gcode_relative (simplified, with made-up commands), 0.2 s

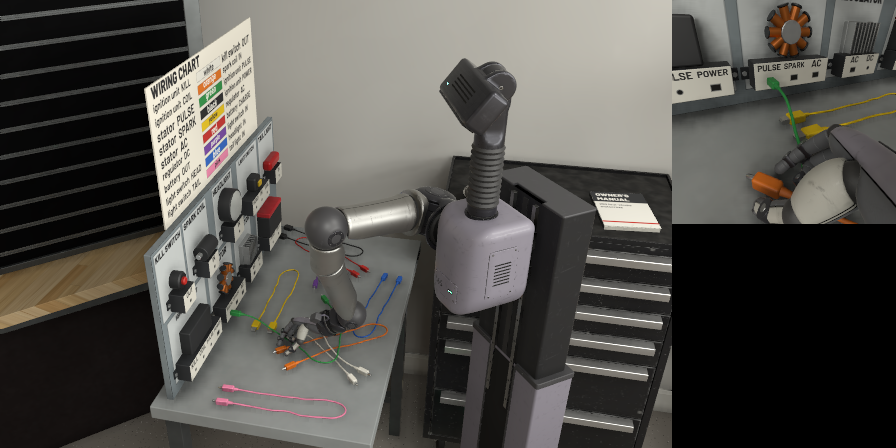R 412 -253 12, 73 8 -68, 10 -99 0, 16, tips 13 19 104, 13 60 105, 6 36 62, -9 34 55. Base. Camera 836 1043 1122, -35 -80 -49, -91 40 -1

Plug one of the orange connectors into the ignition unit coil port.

G91 G1 X0.0 Y0.0 Z0.0 A0.0 B0.0 C0.0 S11.0
M100 (thumb) -0.2 3.9 0.0
M100 (index) 0.1 -4.3 0.0
